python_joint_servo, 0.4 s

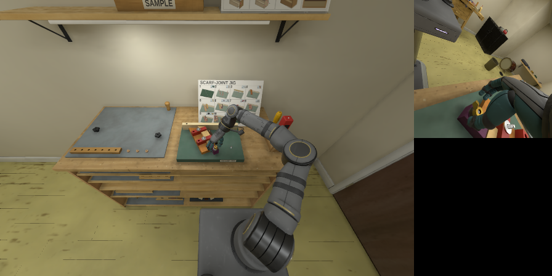R joints 40 72 79 81 -33 79 -89, 474 112 950, 0 0 -100, -50 87 0, 45, tips 12 10 105, 20 68 105, 5 68 105. Torso joints 574. Base. Head 0 49. Camera 18 159 1544, 66 0 -75, 0 -100 0
arm.servo_j([0.706, 1.264, 1.377, 1.414, -0.580, 1.382, -1.546])
arm.gripper.move(0.045)
arm.move_thumb(0.012, 0.010, 0.105)
arm.move_index(0.020, 0.068, 0.105)
arm.move_middle(0.005, 0.068, 0.105)
torso.move(0.574)
base.move(0.000, 0.000, 0.000)
head.move(0.000, 0.849)

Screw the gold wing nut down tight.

arm.servo_j([0.752, 1.242, 1.388, 1.511, -0.571, 1.343, -1.518])
arm.move_thumb(0.012, 0.011, 0.105)
